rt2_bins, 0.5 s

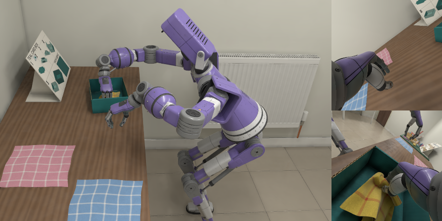R 585 -172 30, 0 0 -100, -14 99 0, 0, tips 18 41 124, 22 58 127, 4 55 126, -13 49 122. L 533 195 133, 14 0 -99, -99 0 -14, 27, tips 15 -26 124, 21 -68 125, 4 -68 126, -13 -68 121. Base. Camera 491 1516 1051, -11 -84 -54, -99 10 6

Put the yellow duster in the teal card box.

0 128 128 130 128 128 128 195 124 93 141 129 153 135 128 145 131 128 141 128 128 128 128 128 128 128 185 128 128 128 128 128 128 128 128 128 128 128 128 128 128 128
